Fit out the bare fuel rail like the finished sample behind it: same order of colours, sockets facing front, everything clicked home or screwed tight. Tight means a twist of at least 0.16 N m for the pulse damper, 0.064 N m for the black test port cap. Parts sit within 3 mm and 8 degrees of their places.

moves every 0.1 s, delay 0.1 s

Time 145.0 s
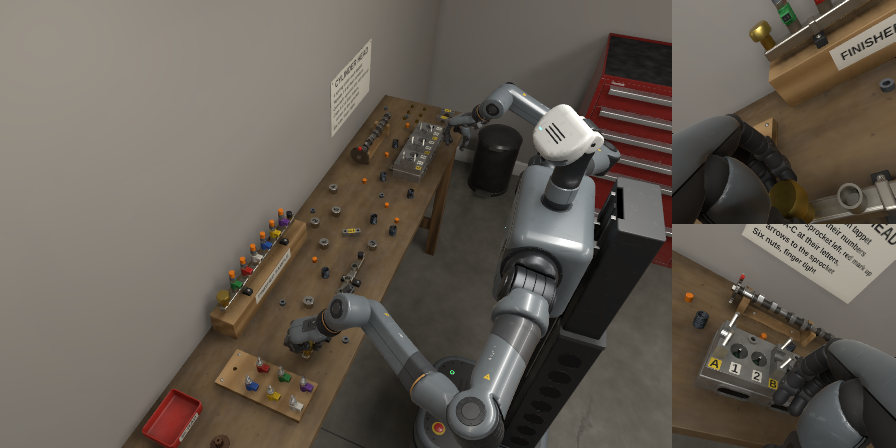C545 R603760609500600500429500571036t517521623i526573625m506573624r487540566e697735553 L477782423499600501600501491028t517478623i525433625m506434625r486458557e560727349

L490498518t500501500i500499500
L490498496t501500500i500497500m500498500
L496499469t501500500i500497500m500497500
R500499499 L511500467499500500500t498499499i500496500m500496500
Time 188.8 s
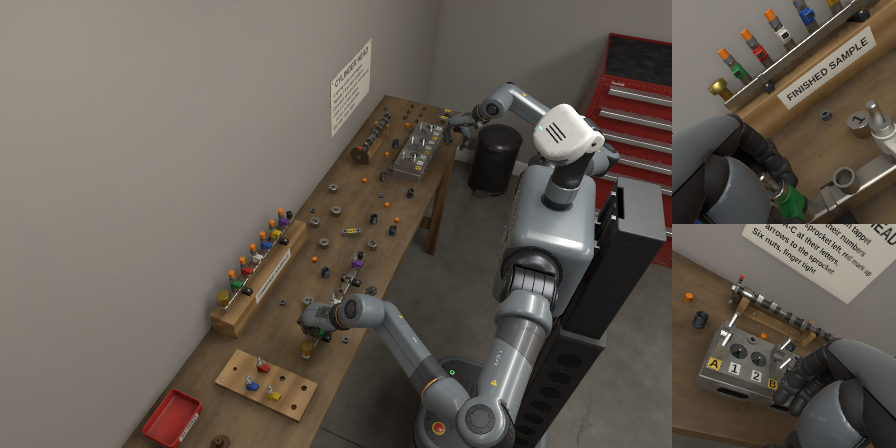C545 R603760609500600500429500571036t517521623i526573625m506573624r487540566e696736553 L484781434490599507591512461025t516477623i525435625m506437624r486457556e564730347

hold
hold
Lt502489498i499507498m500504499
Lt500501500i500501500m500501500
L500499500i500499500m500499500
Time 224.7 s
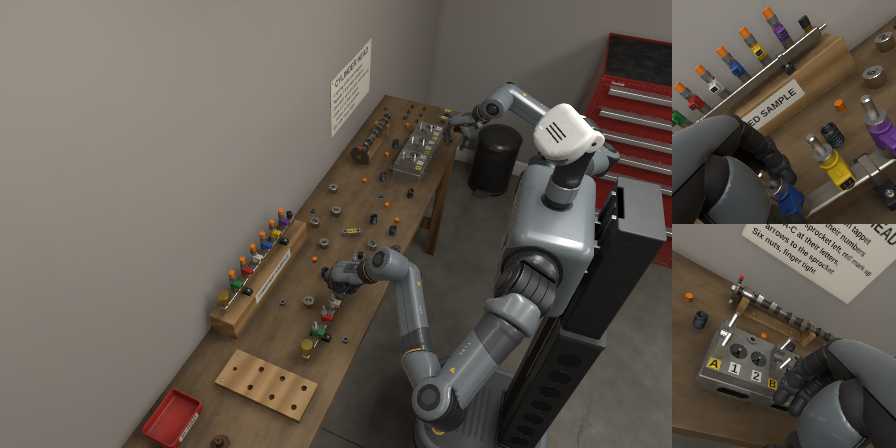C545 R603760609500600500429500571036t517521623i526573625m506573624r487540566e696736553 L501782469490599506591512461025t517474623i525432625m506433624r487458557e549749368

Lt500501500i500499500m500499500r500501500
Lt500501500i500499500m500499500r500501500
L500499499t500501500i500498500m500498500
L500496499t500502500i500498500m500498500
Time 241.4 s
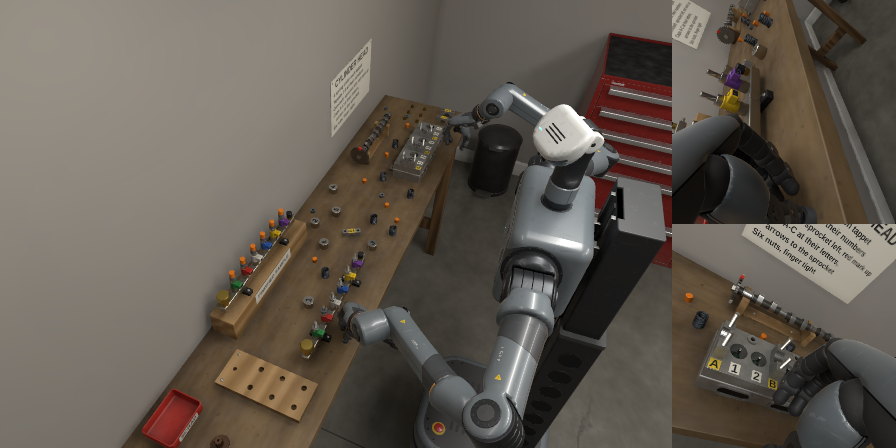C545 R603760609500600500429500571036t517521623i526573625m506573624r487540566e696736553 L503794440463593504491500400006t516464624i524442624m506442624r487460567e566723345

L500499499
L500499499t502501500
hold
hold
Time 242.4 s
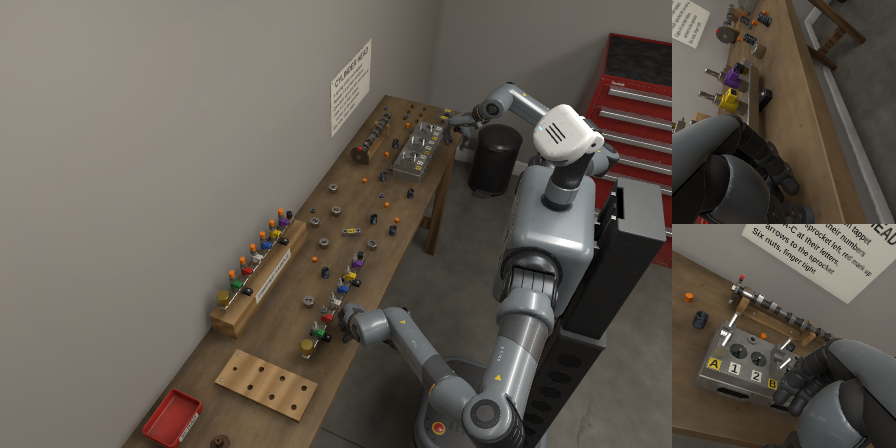C545 R603760609500600500429500571036t517521623i526573625m506573624r487540566e696736553 L503794440463593504491500400006t517464623i524442624m506442624r487460567e566723345

L499501489
L498501486
L498501486t501502501
L498501491
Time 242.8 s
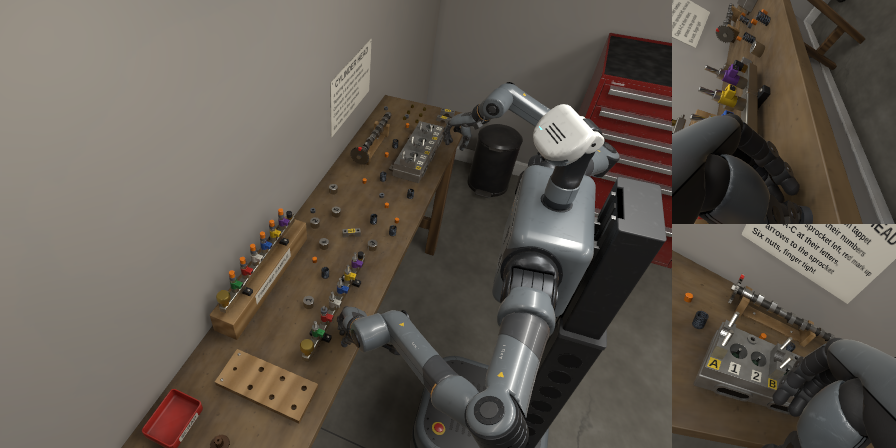C545 R603760609500600500429500571036t517521623i526573625m506573624r487540566e696736553 L503794437462593504491500400005t516463623i524442624m506442624r487460567e567718344

hold
L500501499
hold
hold
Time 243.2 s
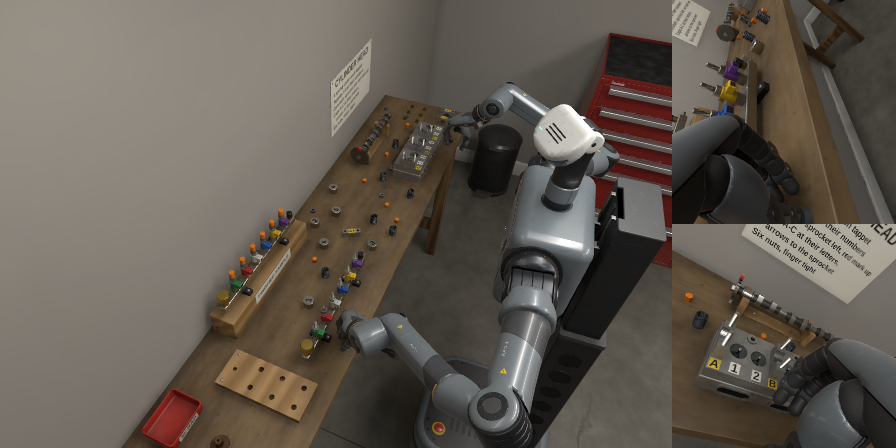C545 R603760609500600500429500571036t517521623i526573625m506573624r487540566e696736553 L502794434462593504491500400006t516464624i524442624m506442624r487460567e567715344

hold
Lt502501500
hold
L500499500500500499500t502506500i500496500m500496500
L500491498500499495500t502513500i501490500m500490500
L498483497500498491500t501515500i501490500m500490500
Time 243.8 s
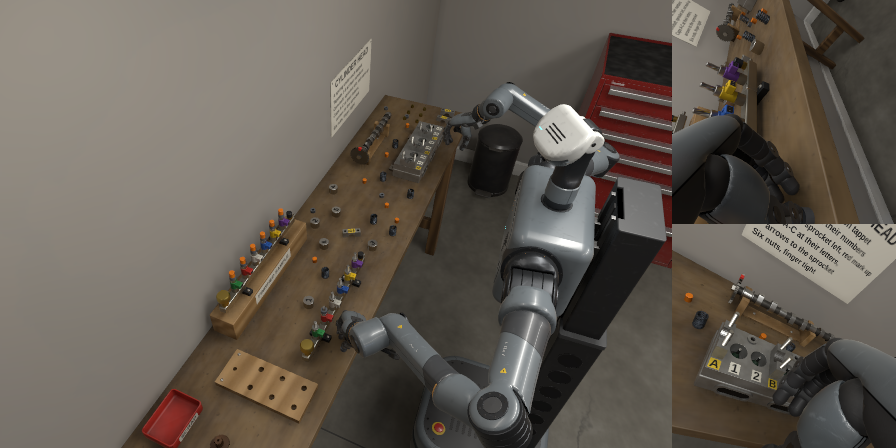C545 R603760609500600500429500571036t517521623i526573625m506573624r487540566e696736553 L502794434463593503491500400008t517466624i525441624m506441624r487460567e567715344

L497480496499497488500t499507500
L498482496499497486500t499500500
L498483495499496484500t499498500
L497484494499496484500t499498500
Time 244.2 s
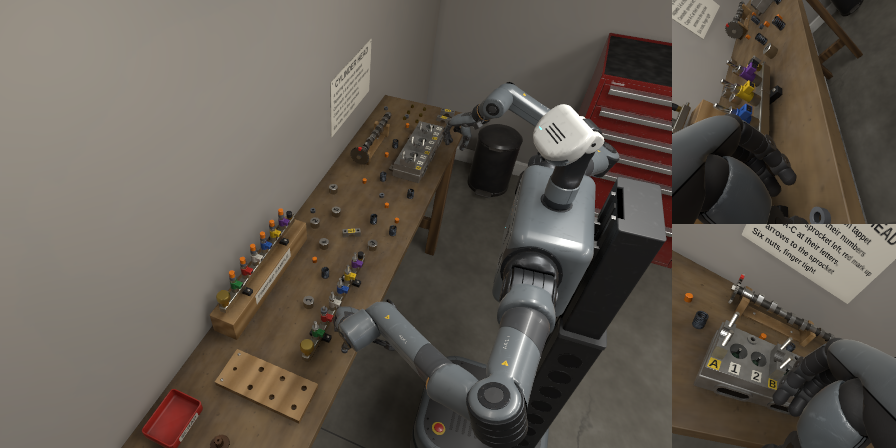C545 R603760609500600500429500571036t517521623i526573625m506573624r487540566e696736553 L502787432479598501495500400030t518477624i525431624m506431624r487460567e564709345

L497485493500497486500
L498488494500498490500
L500494496500499495500
hold
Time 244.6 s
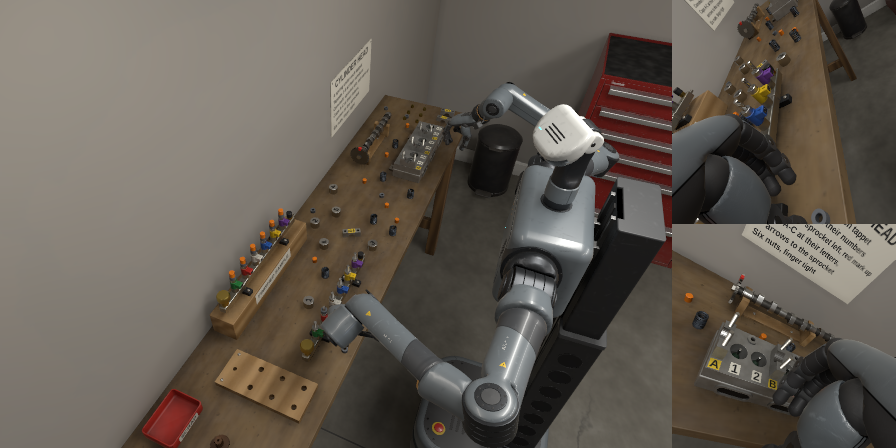C545 R603760609500600500429500571036t517521623i526573625m506573624r487540566e696736553 L502780430499600500500500400028t517476624i526431624m506431624r487460567e562711346

hold
hold
L501512500499497499500t500504500i500496500m500496500
L502523501499494499500t500506500i501494500m500494500
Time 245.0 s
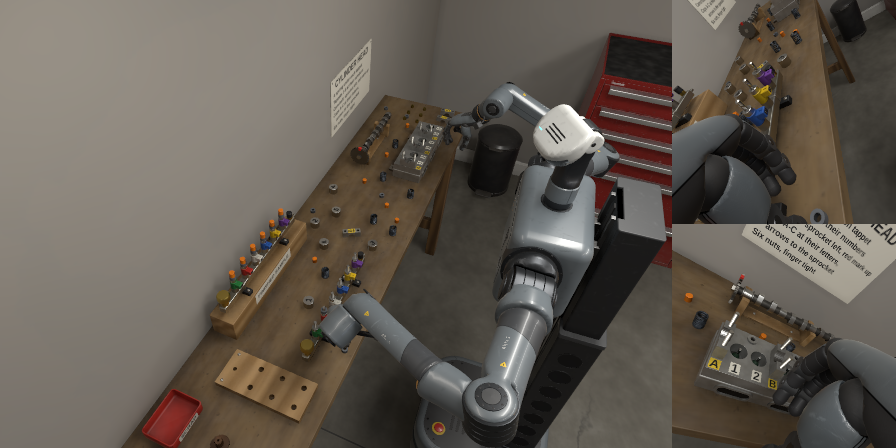C545 R603760609500600500429500571036t517521623i526573625m506573624r487540566e696736553 L502782429500600500502500400030t517476624i526430624m506430624r487460567e562712346

L503526501500493500500
L503521500500495501500
L502512500
L500504501500499500500
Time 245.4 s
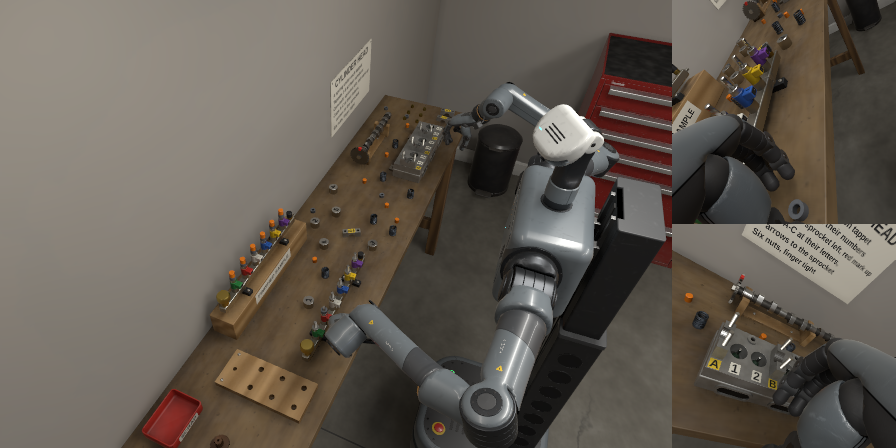C545 R603760609500600500429500571036t517521623i526573625m506573624r487540566e696736553 L503790429500600499509499400040t517481624i526425624m506425624r487460567e563715346

hold
L500500500
L500501500t500496500i500502500m500502500
L498507501t500494500i500504500m500504500
L496513501501500501500i500504500m500504500
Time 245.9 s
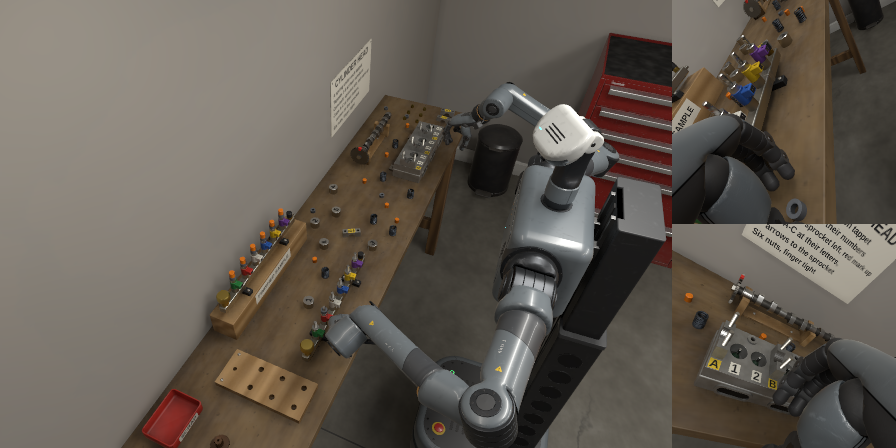C545 R603760609500600500429500571036t517521623i526573625m506573624r487540566e696736553 L503791430501600499509499400039t517481624i526426624m506426624r487460567e563716346

L497513501t500495500i500504500m500504500
L499510500t500496500i500504500m500504500
L500505500t500496500i500504500m500504500
Lt500496500i500504500m500504500
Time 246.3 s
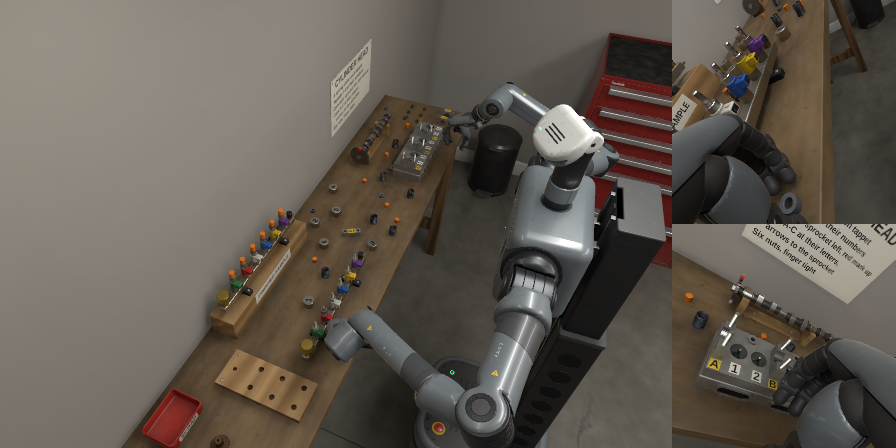C545 R603760609500600500429500571036t517521623i526573625m506573624r487540566e696736553 L502796430500600500509500400026t517474624i525432624m506432624r487460567e562720347

Lt500495500i500504500m500504500
Lt500494499i500504500m500504500
Lt500494499i500504500m500504500
Lt500493499i500504500m500504500
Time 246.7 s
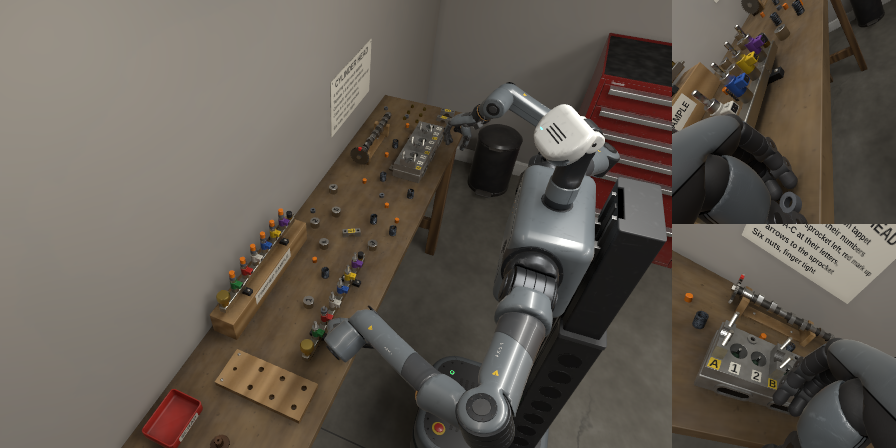C545 R603760609500600500429500571036t517521623i526573625m506573624r487540566e696736553 L502796430499600500510500400020t517473624i525437624m506437624r487460567e562720347

Lt500494500i500504500m500504500
Lt500494500i500504500m500504500
Lt500493499i500504500m500504500
Lt500494499i500505500m500505500
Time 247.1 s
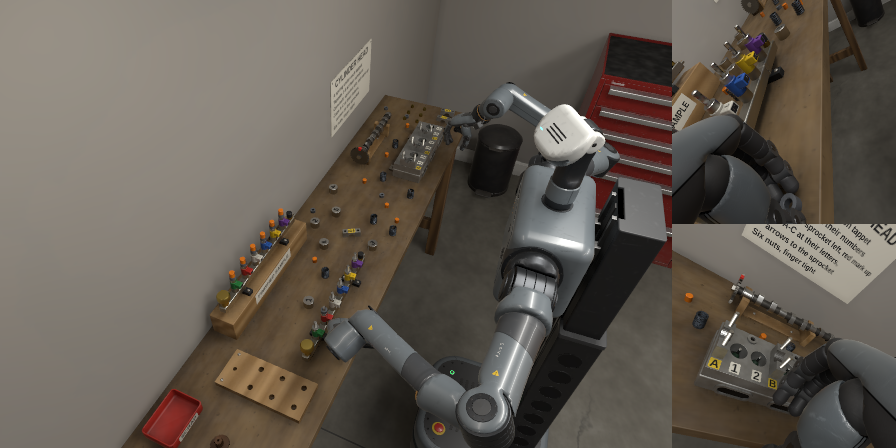C545 R603760609500600500429500571036t517521623i526573625m506573624r487540566e696736553 L502796430499600499510500400014t517471624i525441625m506441624r487460567e562720347

Lt500495499i500501500m500500499
L500504500t501488497i500503499m500502499r500500499
Lt502480494i500506497m500505497r500500497
Lt503476492i499509496m500509496
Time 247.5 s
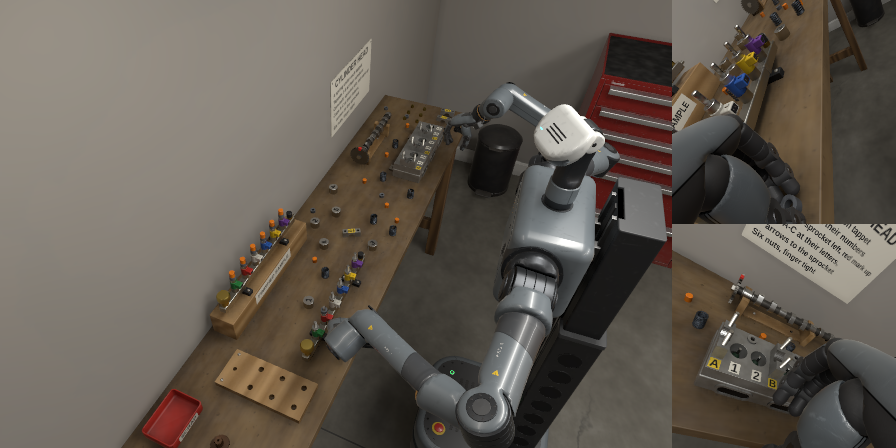C545 R603760609500600500429500571036t517521623i526573625m506573624r487540566e696736553 L502796430499600500509500400012t516470624i524442625m506442624r487460566e562720347

Lr500500497
L500501501i499510497r500500497
L500499501t502479493m500509496r500500497
Li499510496r500500497
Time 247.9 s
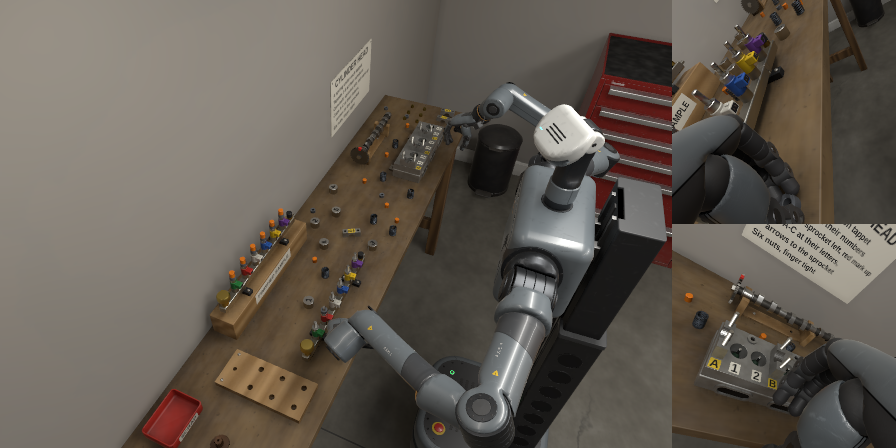C545 R603760609500600500429500571036t517521623i526573625m506573624r487540566e696736553 L502796430500600500509500400008t517467624i524442624m506443624r487460562e562720347

hold
Lr500499497
hold
L500497500
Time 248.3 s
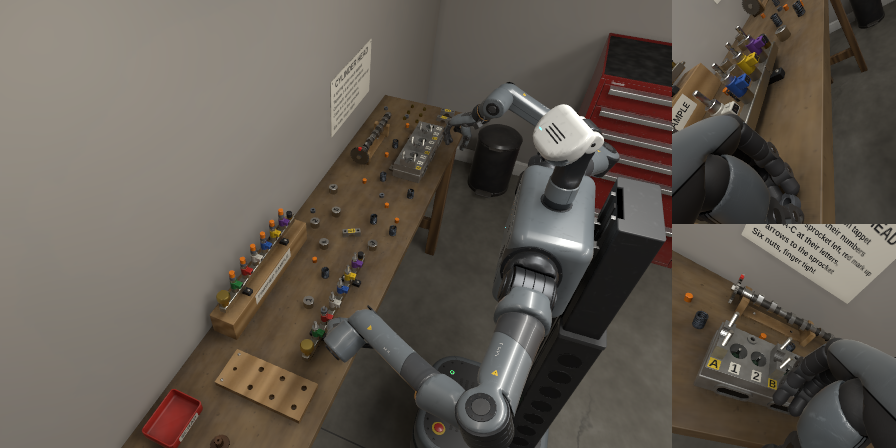C545 R603760609500600500429500571036t517521623i526573625m506573624r487540566e696736553 L502795430500600500509500400008t517467624i524443624m506442624r487459559e562720347

L500483500r500499499
L499468500500499500500
L495460501500494500500
L489459503500489500500
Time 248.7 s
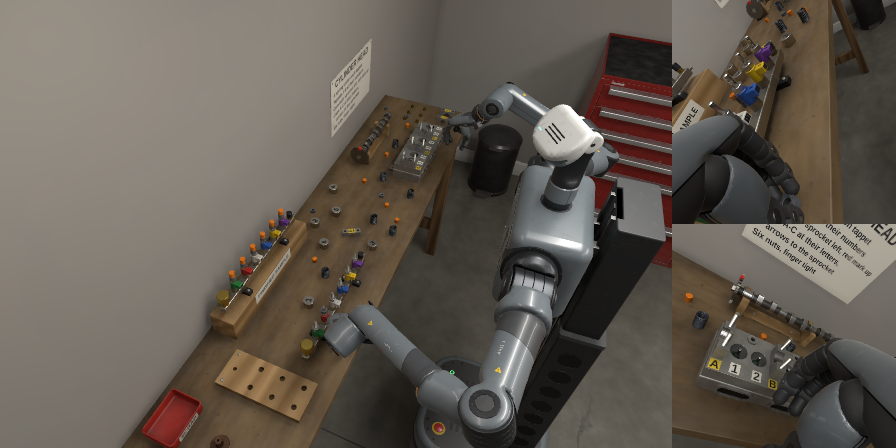C545 R603760609500600500429500571036t517521623i526573625m506573624r487540566e696736553 L502788430500600500510500401008t517467624i524443624m506442624r487458557e563715346

L482462504500485499500e499476502
L476465505500483499500e495485504
L473469506500483500500
L473475507500484501500
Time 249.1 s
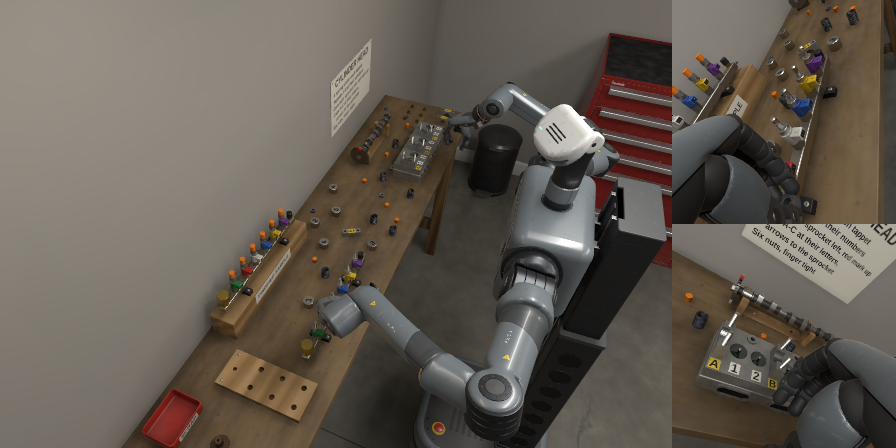C545 R603760609500600500429500571036t517521623i526573625m506573624r487540566e696736553 L495771432500600500530500405008t517467624i524443624m506442624r487458557e562705347

L475491506500486501500
L479507504500490500500
L487509503
hold
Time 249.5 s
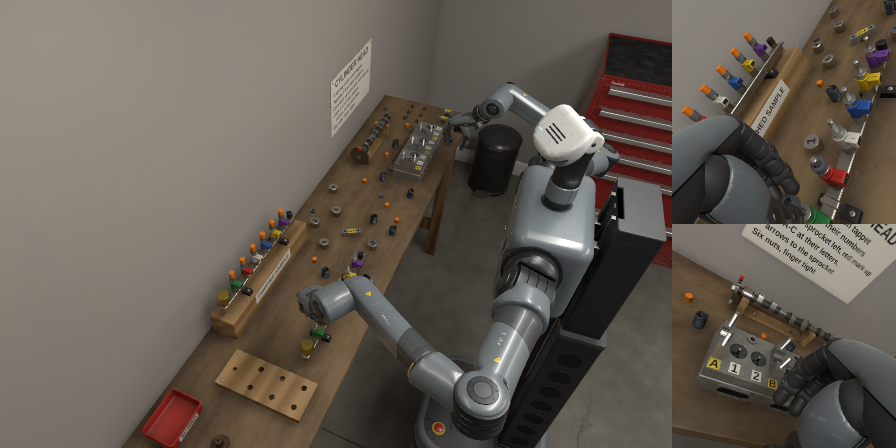C545 R603760609500600500429500571036t517521623i526573625m506573624r487540566e696736553 L484767435500600500549500413008t517467624i524443624m506442624r487458557e557711349

hold
hold
L501500500
hold
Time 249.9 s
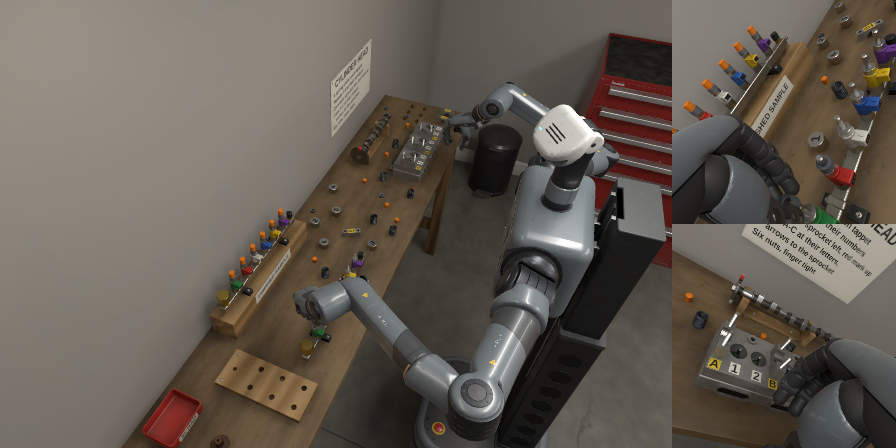C545 R603760609500600500429500571036t517521623i526573625m506573624r487540566e696736553 L483767435500600500550500413008t517467624i524443624m506442624r487458557e557713349

L500501500
L500501500
hold
Lt502480493m500510495r500499499
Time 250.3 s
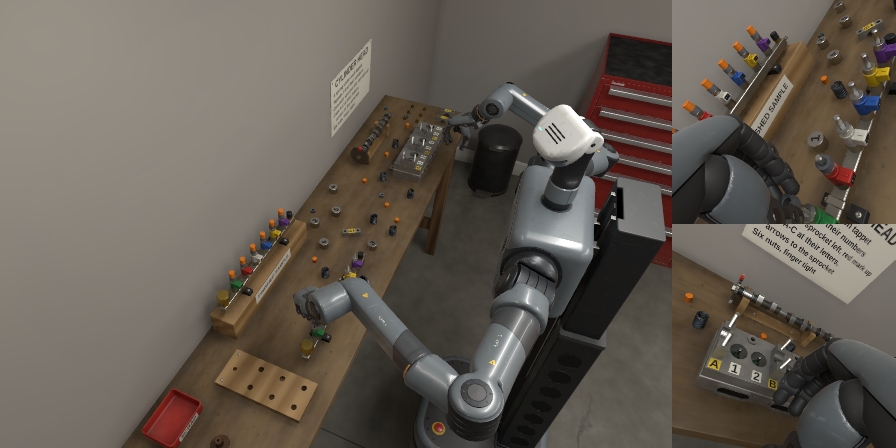C545 R603760609500600500429500571036t517521623i526573625m506573624r487540566e696736553 L483768435500600500550500413008t517467624i524443624m506442624r486458557e557713349

hold
hold
L500501500500499500500
L500502501
L500503501
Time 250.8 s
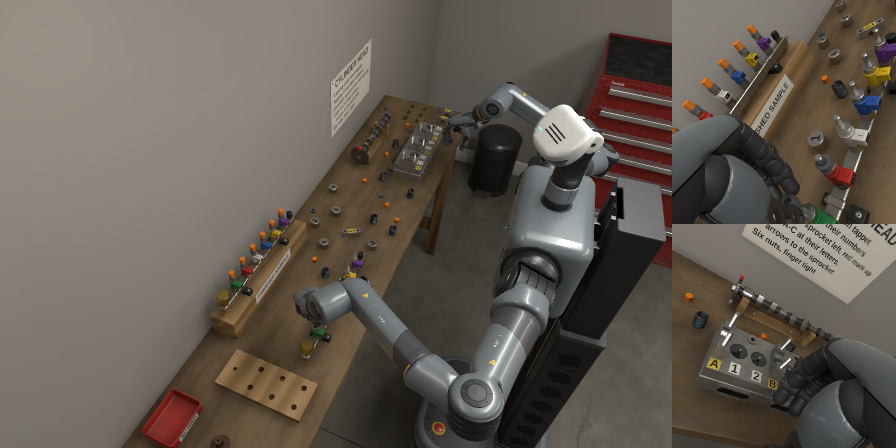C545 R603760609500600500429500571036t517521623i526573625m506573624r487540566e696736553 L483768435500600500551500414008t517467624i524443624m506442624r486457556e556713349

L500504501
L500505500
L501506499
L500500500
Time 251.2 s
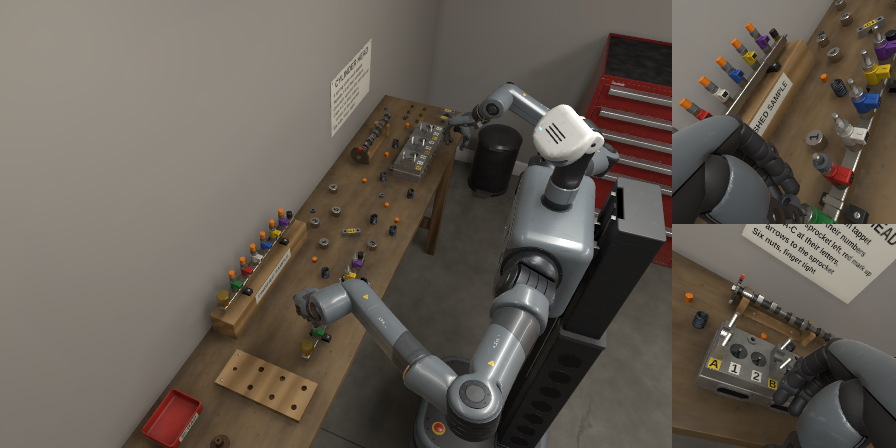C545 R603760609500600500429500571036t517521623i526573625m506573624r487540566e696736553 L483770435500600500551500414008t517467624i524443624m506443624r486457556e556714349

hold
hold
hold
hold
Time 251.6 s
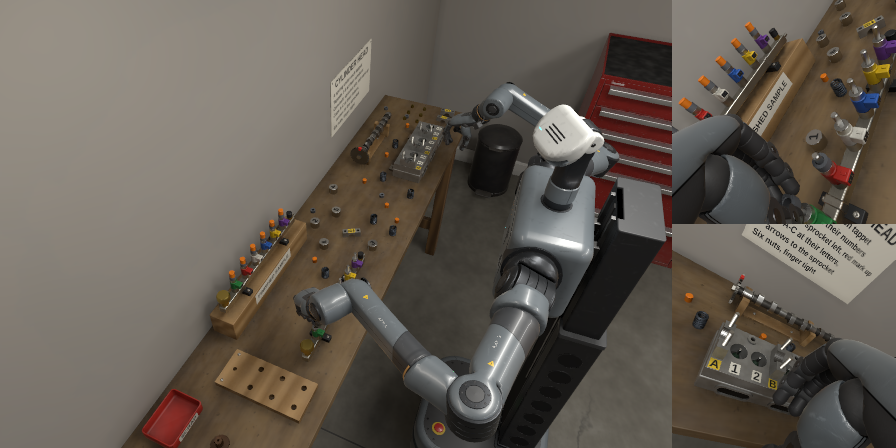C545 R603760609500600500429500571036t517521623i526573625m506573624r487540566e696736553 L483770435500600500551500414008t517467624i524443624m506443624r486457556e556714350

hold
hold
L500501499
L500504499
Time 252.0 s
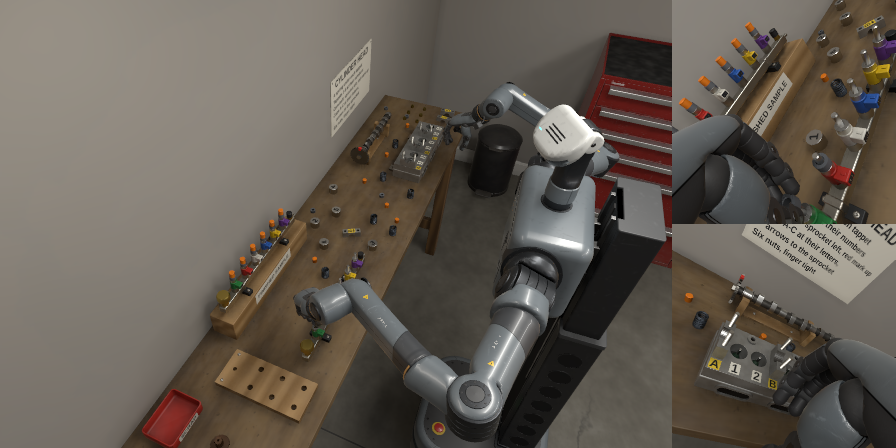C545 R603760609500600500429500571036t517521623i526573625m506573624r487540566e696736553 L483770435500600500551500414008t517467624i524443624m506443624r486457556e556714350

L500506500
L500506500
L500505500
L500506500
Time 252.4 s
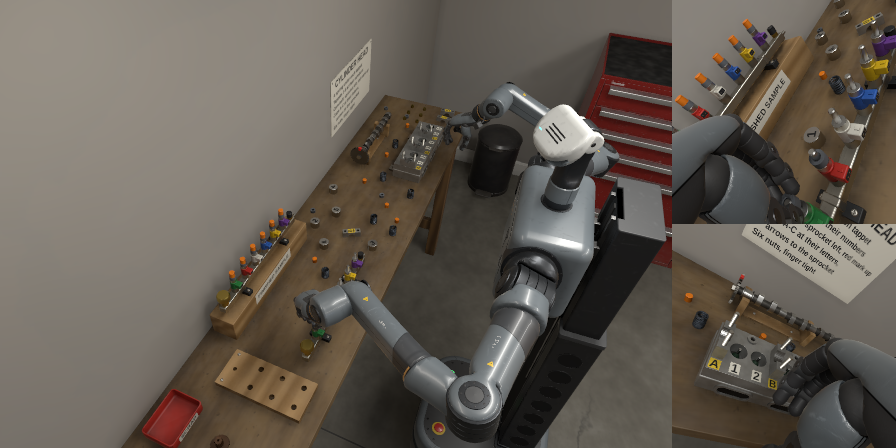C545 R603760609500600500429500571036t517521623i526573625m506573624r487540566e696736553 L483772435500600500551500414008t517467624i524443624m506443624r486457556e556715349

L500506500
L500506500
L500505500
L500506500
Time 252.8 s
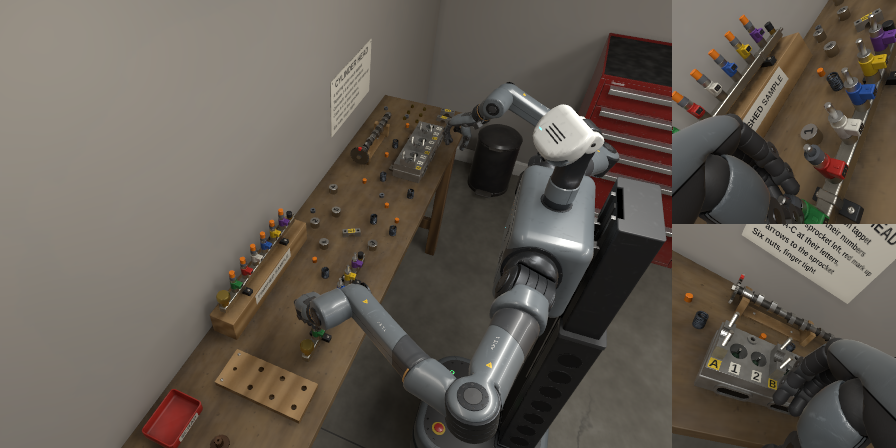C545 R603760609500600500429500571036t517521623i526573625m506573624r487540566e696736553 L483775435500600500551500414008t517467624i524443624m506443624r486457556e556716350

L501506500
L501507499
L499500500
L500500500
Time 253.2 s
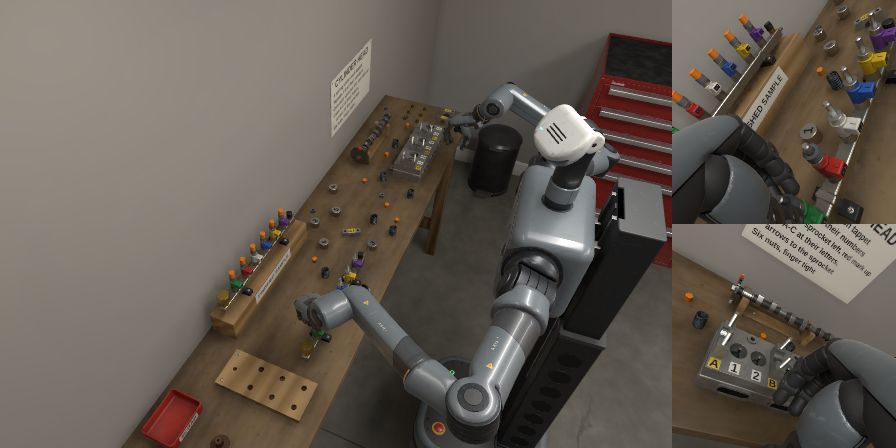C545 R603760609500600500429500571036t517521623i526573625m506573624r487540566e696736553 L483775435499600500551501414008t517467624i524443624m506443624r486457556e556717350

L500501500500500500500
hold
hold
hold
L500500499t501487496i500506498m500507497
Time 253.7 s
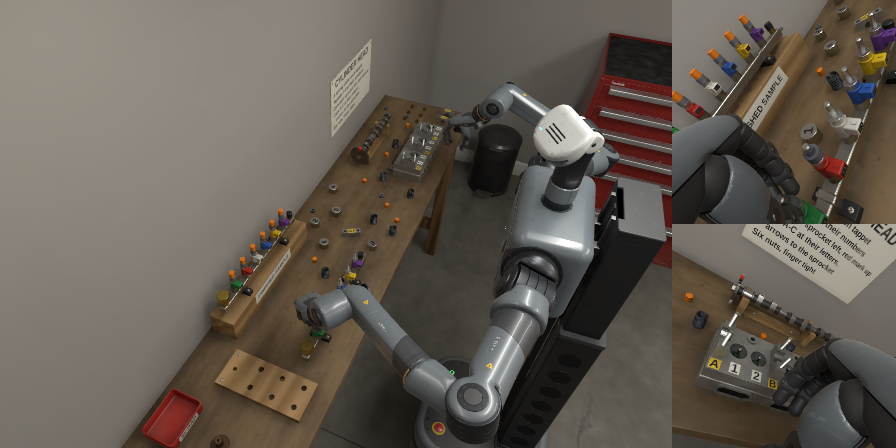C545 R603760609500600500429500571036t517521623i526573625m506573624r487540566e696736553 L483775435499600500551501414008t517467624i524443624m506443624r486457556e556717350

Lt500497499i500501499m500502499
L500500500t500501500i500499500m500499500
L500499500t500501500i500499500m500498500
L500498500t500501500i500499500m500498500
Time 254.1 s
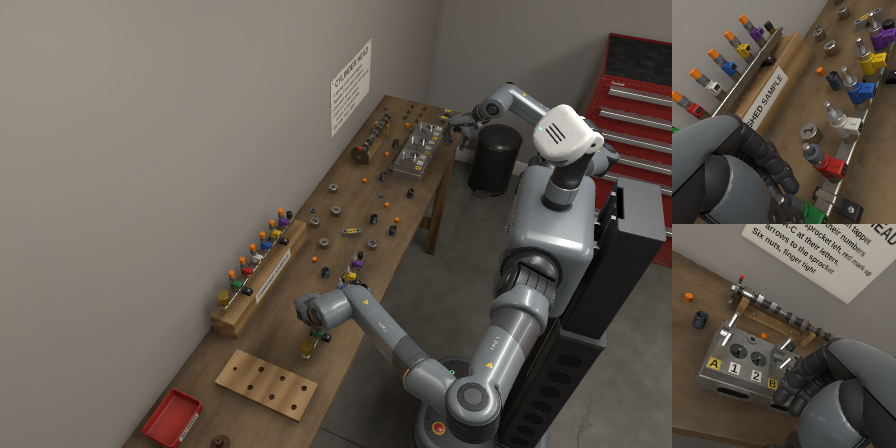C545 R603760609500600500429500571036t517521623i526573625m506573624r487540566e696736553 L483775435499600500551500414012t516470624i525441624m506441624r486457556e556716350

L500495501t500502500i500498500m500498500
L500483504t500506500i501493500m500492500r500501503
L499473511t500509499i501488500m500489500r500501505
L498476529500498500500t500506499r500501505
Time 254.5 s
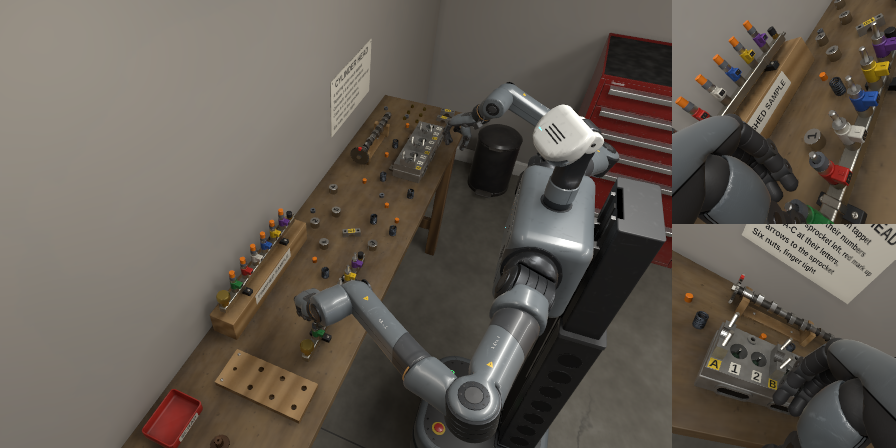C545 R603760609500600500429500571036t517521623i526573625m506573624r487540566e696736553 L483769436499600500551501414021t516474624i525436624m506435624r487458558e556715350

L498486546500497500500r500501505
L497498554500497500500r500501505
L497507555500497500500r500501504
L498515553500496500500r500501503
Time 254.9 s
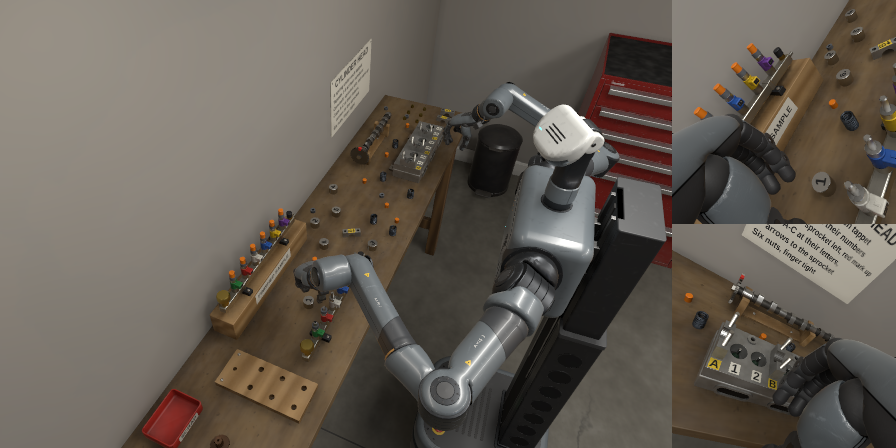C545 R603760609500600500429500571036t517521623i526573625m506573624r487540566e696736553 L482766459500600500555500416033t516478623i526428624m506429624r487459565e543727362

L499518551501496500500
L499520550501497500500
L498521550500497501500
L498522551500496501500
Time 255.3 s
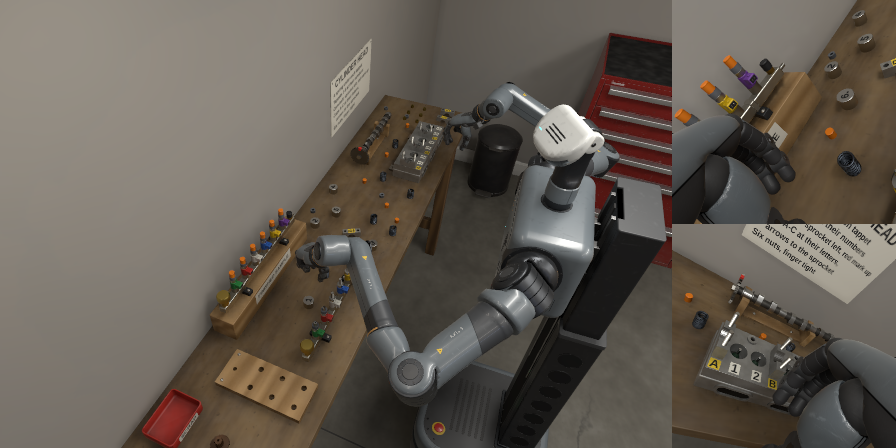C545 R603760609500600500429500571036t517521623i526573625m506573624r487540566e696736553 L482773478501600500558499419033t516478623i526428624m506429624r487460567e536736375

L498521551501496500500
L498521551501497500500
L498521548501497500500e492510544
L498525534
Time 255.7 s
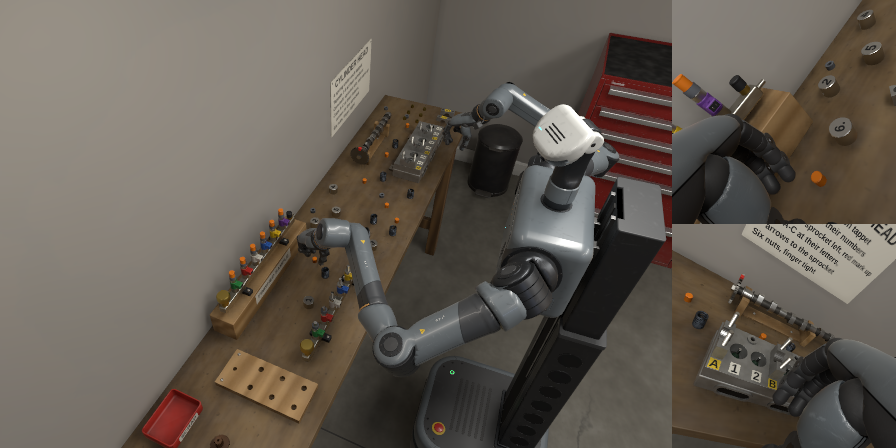C545 R603760609500600500429500571036t517521623i526573625m506573624r487540566e696736553 L482782501501600500562499422033t516478623i526428624m506429624r487460567e530744395

L499527518500498501500
L499519506
L500508500501500500500
hold
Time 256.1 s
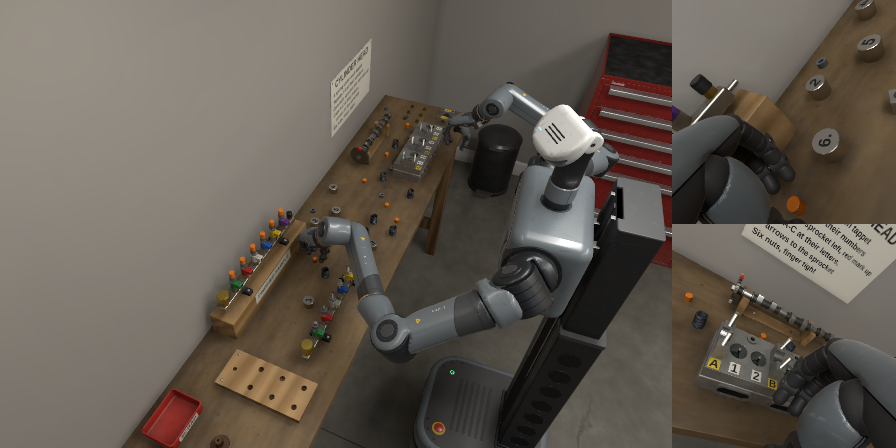C545 R603760609500600500429500571036t517521623i526573625m506573624r487540566e696736553 L482791509500600499564499423033t516478623i526428624m506429624r487460567e530747405

L500500499
hold
hold
hold
L499499499
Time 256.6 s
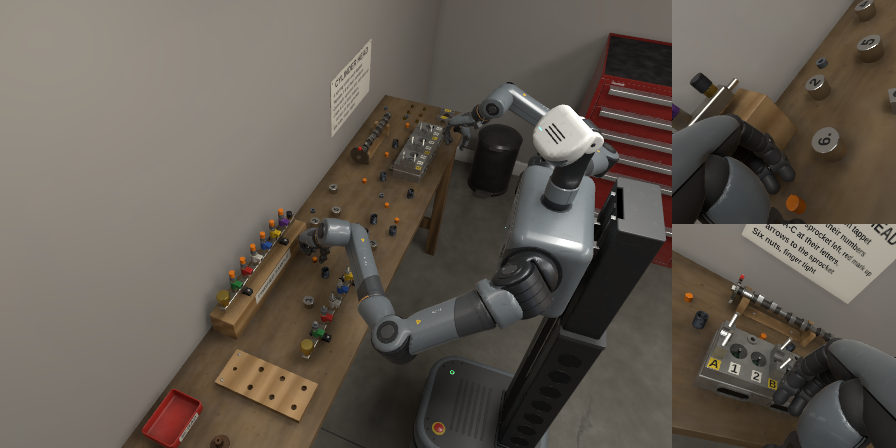C545 R603760609500600500429500571036t517521623i526573625m506573624r487540566e696736553 L482791508500600500564500423033t516478623i526428624m506429624r487460567e530747405

hold
hold
hold
L498501502
L496503504500500501500
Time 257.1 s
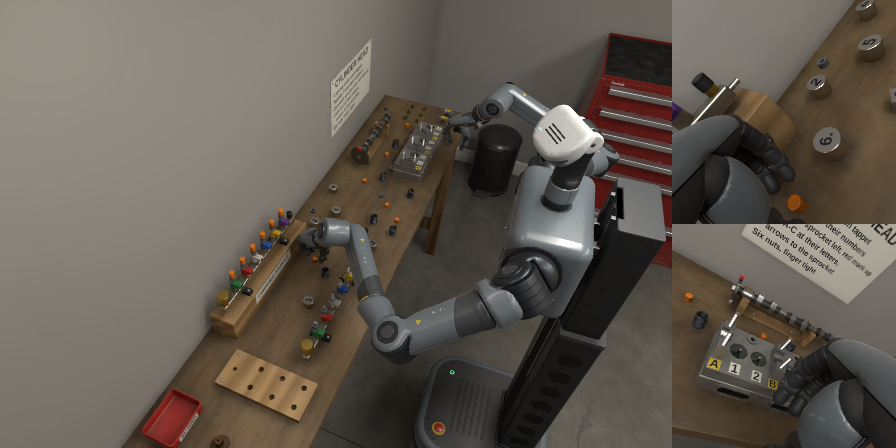C545 R603760609500600500429500571036t517521623i526573625m506573624r487540566e696736553 L481791508500600500564500423033t516478623i526428624m506429624r487460567e530747405

hold
hold
hold
L500506500t501499500i500502500m500502500
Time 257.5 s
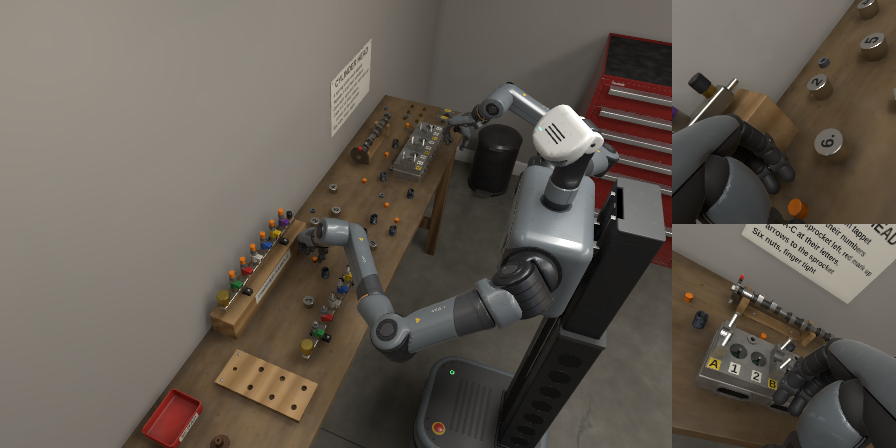C545 R603760609500600500429500571036t517521623i526573625m506573624r487540566e696736553 L480791509500600500564500423033t516478623i526428624m506429624r487460567e530748406

L499512500t501496500i500504500m500504500
L499513500m500504500
L500509499i500504500m500504500
L501505499t500497500i500504500m500504500
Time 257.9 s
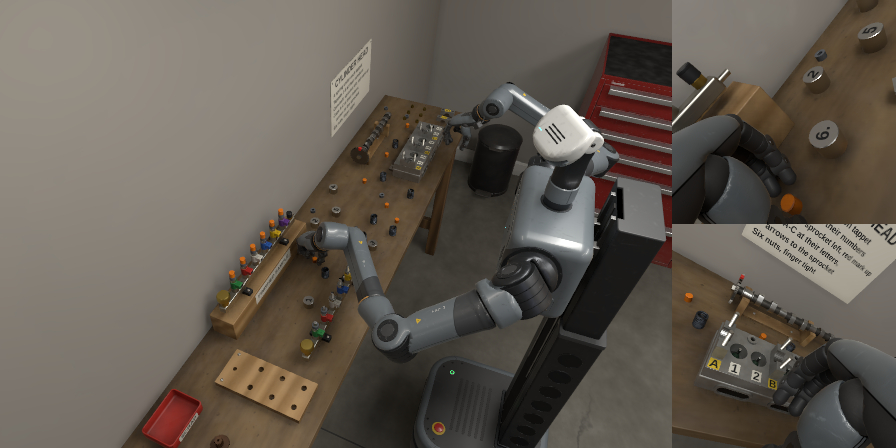C545 R603760609500600500429500571036t517521623i526573625m506573624r487540566e696736553 L480796509500600500564500423026t517475623i525432624m506433624r487460567e531749407

Li500504500m500504500
Li500504500m500504500
Lt500497500i500504500m500504500
Li500504500m500504500
